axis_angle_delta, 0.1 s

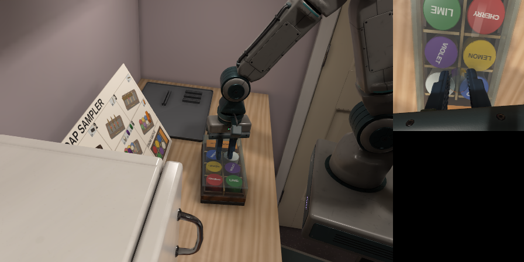R 420 103 935, 0 0 -100, 88 48 0, 23. Camera 286 813 1521, 24 -78 -58, -94 -34 7

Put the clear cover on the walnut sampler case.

position: 0.0 0.0 -0.1; gripper: 5.4
